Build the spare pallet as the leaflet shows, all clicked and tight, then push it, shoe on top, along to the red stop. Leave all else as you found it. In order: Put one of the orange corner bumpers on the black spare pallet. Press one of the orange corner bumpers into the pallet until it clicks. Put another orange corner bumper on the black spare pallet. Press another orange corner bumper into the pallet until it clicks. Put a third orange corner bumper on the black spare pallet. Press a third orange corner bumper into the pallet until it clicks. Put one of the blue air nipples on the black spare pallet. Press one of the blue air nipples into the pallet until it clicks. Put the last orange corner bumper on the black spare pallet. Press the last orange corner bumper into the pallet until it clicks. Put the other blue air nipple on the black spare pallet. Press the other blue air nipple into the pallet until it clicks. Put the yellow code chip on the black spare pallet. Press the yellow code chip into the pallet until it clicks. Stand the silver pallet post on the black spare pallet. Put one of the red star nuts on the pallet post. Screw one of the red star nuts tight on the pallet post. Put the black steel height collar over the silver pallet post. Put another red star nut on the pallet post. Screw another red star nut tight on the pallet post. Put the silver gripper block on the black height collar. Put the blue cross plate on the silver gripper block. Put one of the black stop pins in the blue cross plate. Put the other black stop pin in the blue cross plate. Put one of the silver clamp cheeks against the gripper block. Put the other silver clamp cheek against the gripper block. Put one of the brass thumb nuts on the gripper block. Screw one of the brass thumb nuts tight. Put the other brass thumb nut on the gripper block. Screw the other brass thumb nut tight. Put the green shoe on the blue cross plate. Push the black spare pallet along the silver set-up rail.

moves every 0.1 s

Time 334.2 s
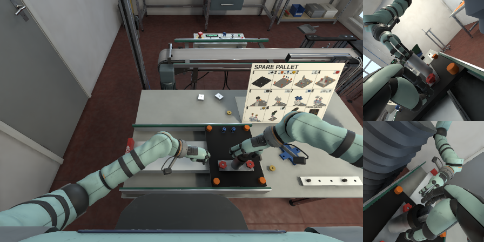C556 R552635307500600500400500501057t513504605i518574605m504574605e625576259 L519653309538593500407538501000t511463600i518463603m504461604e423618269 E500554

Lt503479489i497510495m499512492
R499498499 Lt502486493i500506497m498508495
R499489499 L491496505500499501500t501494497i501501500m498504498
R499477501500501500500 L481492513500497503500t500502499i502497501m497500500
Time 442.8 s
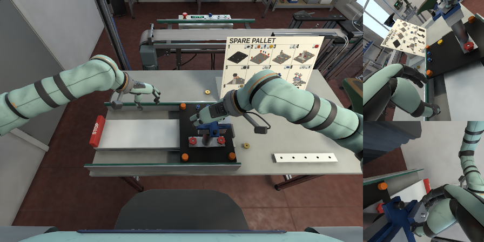C558 R515605319491591540403500477035t512516604i519565605m505564605e607581285 L467616345500600500413500451046t513490605i520432606m505431605e388572291 E500554

Rt500513498i500497500m500492499
R500500499t500514497i500496500m500491498
Rt501516497i500495500m500490498
R500498499500501500500
R500497499500502500500
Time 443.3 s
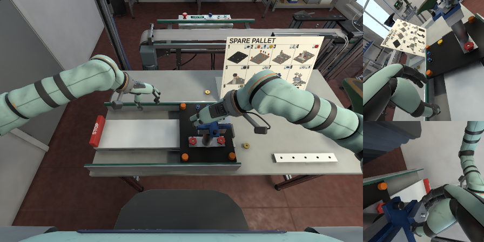C558 R514605319491591540402500478035t512516604i519565605m506564605e607581285 L467616345500600500413500451046t513490605i520432606m505431605e388572291 E500554

R500497499500506500500t501513498i500497500m500491498
R499497499500509500500t500510498i500498499m500492498
R499498498500509500500
R499499498500508500500
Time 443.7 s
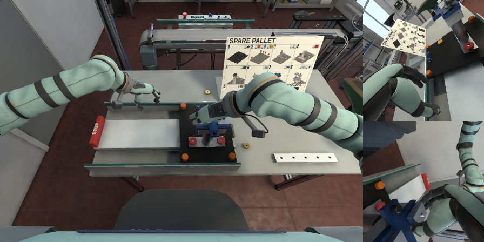C558 R514604319495591541401500489035t512516604i520565605m506564605e606582285 L467616345500600500413500451046t513490605i520432606m505431605e388572291 E500554

R500501498500505500500t501511498
R500502499
R500502499
R500502499
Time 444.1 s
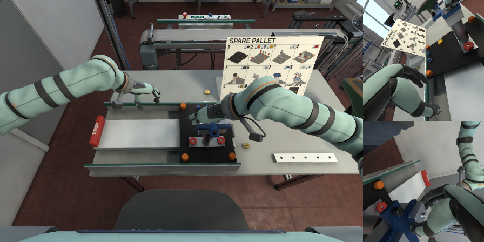C558 R514605319497591541400500493035t512516604i520565605m506564605e606583285 L467616345500600500413500451046t513490605i520432606m505431605e388572291 E500554

Rt501512498i500497500
Rt502514497i500496500m499491497
Rt502516497i499495500
Rm499490498
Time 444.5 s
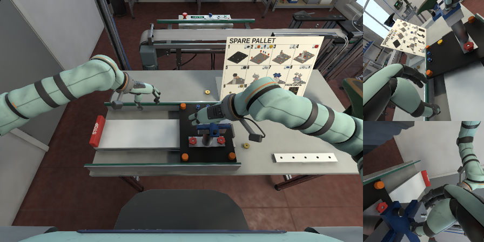C558 R514606319497591541400500493035t512516604i520565605m505564605e606583285 L467616345500600500413500451046t513490605i520432606m505431605e388572292 E500554

Rt501512498i500497500m500493499
Rt500504500i500499500m500497500
Rt500499500i501500500m501500500
Rt500499500i500501500m500501500
Rt500498500i500502500m500502500
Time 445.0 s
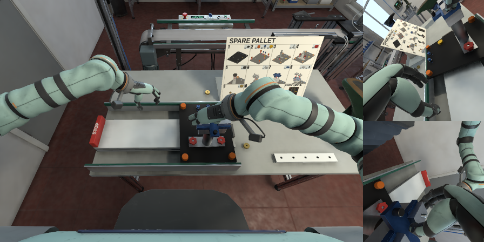C558 R514606319497591541400500493038t512515605i520566605m506565605e606583285 L467616345500600500413500451046t513490605i520432606m505431605e388572292 E500554

Rt500498500i500503500m500503500
Rt500493500i500506500m500506500
Rt501492500i500505500m500505500
Rt501492500i500502500
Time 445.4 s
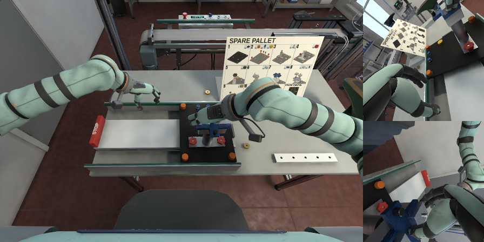C558 R514606319497591541400500493048t512510605i520571605m506570605e606583285 L467616345500600500413500451046t513490605i520432606m505431605e388572291 E500554

Rt501497500
hold
Rt500501500
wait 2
R500486499500502500500
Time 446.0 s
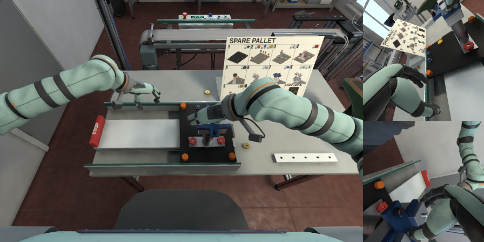C558 R514605319497591541400500494051t512507605i520571605m506571605e606583285 L467616345500600500413500451046t513490605i520432606m505431605e388572291 E500554

R501474503499504500500
R504473519497509500500
R507478536496516500500
R509489548495523501500
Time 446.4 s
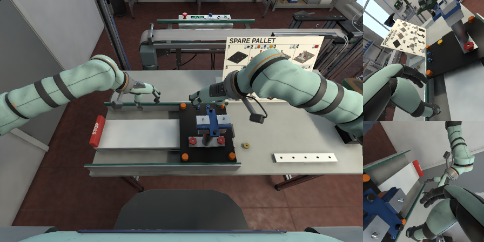C558 R517595331505593536401500513051t513507605i520571605m506571605e605574292 L467616345500600500413500451046t513490605i520432606m505431605e388572291 E500554

R511500555493528502500e486498513
R512507554493530502500e484503512
R511511551494531503500e482504512
R510514548495532504500e481506511
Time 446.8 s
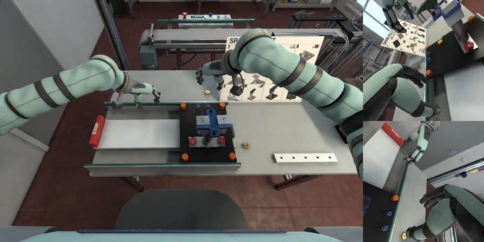C558 R522599354514597520417500556051t513507605i520571605m506571605e598573297 L467616345500600500413500451046t513490605i520432606m505431605e388572291 E500554

R511516546495532505500e479507511
R511518545495531506500
R511520546497531506500
R511523546498531506500i500501500
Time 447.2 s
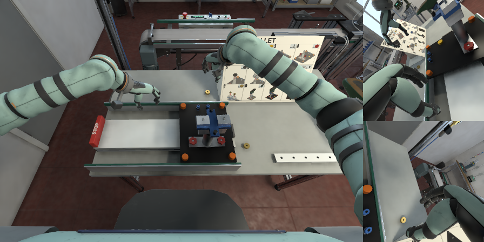C558 R526607372511599506447501585051t513507605i520571605m506571605e589576302 L467616344500600500413500451046t513490605i520432606m505431605e388572291 E500554

R511526546498531507500
R511531546499529507500
R511535544500526506500
R508534531501520504500
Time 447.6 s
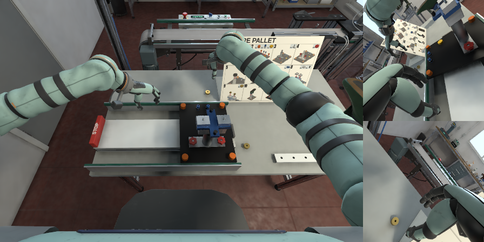C558 R531623395501600498492502600051t513507605i520572605m506571605e573577307 L467616344500600500413500451046t513490605i520432606m505431605e388572291 E500554

R505528517502512502500
R503516506502506500500
hold
R501500498
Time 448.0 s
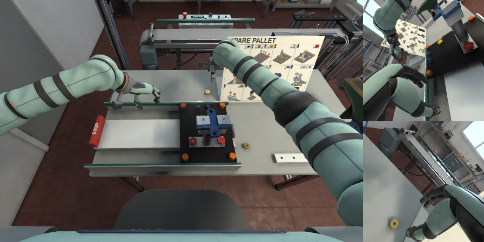C558 R532629398500600500501500600051t513507605i520572605m506571605e566578308 L467616344500600500413500451046t513490605i520432606m505431605e388572291 E500554

hold
R500500499
R500505499e495509500 L500505499e500503502
R500514499e494524499 L500514499e499509504
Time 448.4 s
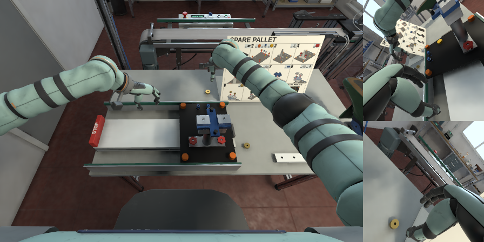C558 R532630398500600500500500600051t513507605i520572605m506571605e565578308 L467617344500600500413500450046t513490605i520432606m505431605e387571291 E500554

R500522499e495534499 L501520499e498515506
R500524499500500500500e495537499 L501523500499500500500e498518506
R501523499e495536499 L500522500e498519506
R501518499e495534499 L500519499e497517505
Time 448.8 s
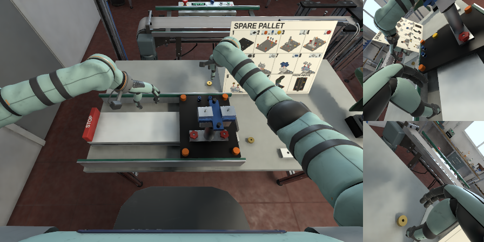C560 R532631393500600499500501600051t513507605i520572605m506571605e563584302 L467618340500600499413499450046t513490605i520432606m505431605e386568288 E500554

R501510498e496533500 L501512498501500500500e497513506
Re495522499 L501502498e497505505
R500497498
hold
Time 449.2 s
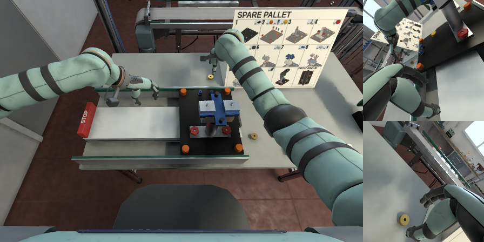C562 R532627391500600500500500600051t513507605i520572605m506571605e562589299 L467614337500600500413500450046t513490605i520432606m505431605e385566288 E500554

hold
hold
R501507503t500502500i500498500m500498500
R501514506t500505500i500495500m500495500
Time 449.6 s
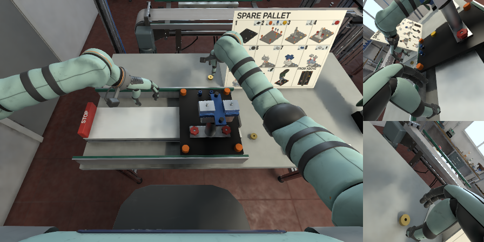C561 R532630392500600499500501600050t513508605i520571605m506570605e561588300 L467614338500600499413500450046t513490605i520432606m505431605e385566288 E500554

R501516504501500500500
R501514502t500505500i500495500m500495500
R501507500t500501500i500499500m500499500
Rt500504500i500498500m500498500
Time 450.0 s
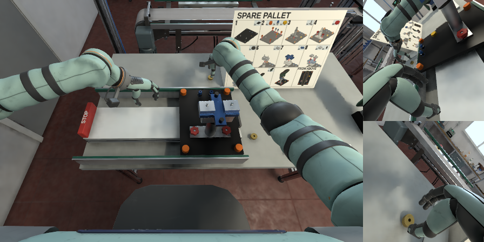C561 R532635393500600500500500600041t513512605i520566605m506566605e560587301 L467614337500600499413500450046t513490605i520432606m505431605e385566288 E500554

R501499498t500501500i500498500
Rt500504500m500498500
Rt501510499i500495500m500494499
Rt500501500i500499500m500499500
R500503498t500498500m500501500
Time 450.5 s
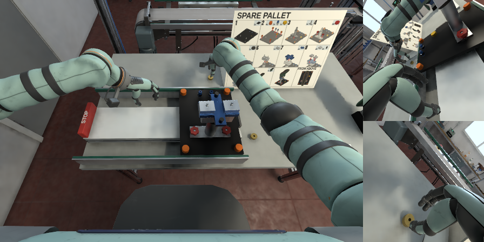C561 R532635393500600500500500600030t513519604i520562605m506561605e560587301 L467614337500600499413500450046t513490605i520432606m505431605e385566288 E500554

R501512496i500502500
R501517496
R500516497500500501500
R501511498
